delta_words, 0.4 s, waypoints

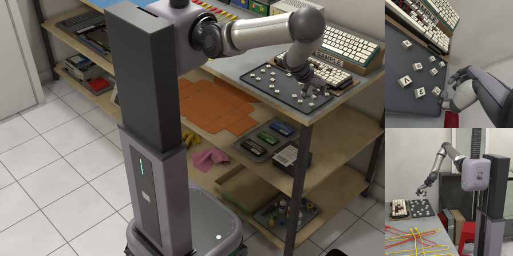R 380 935 1317, 0 100 0, 96 0 29, 11, tips 14 23 90, 14 56 92, 5 36 62, -8 34 56. Base. Camera 976, -3 62 78, 100 4 0

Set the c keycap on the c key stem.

R right 1 down 34 cw 1t500500501i500500500m500500500r500500500 B500500500
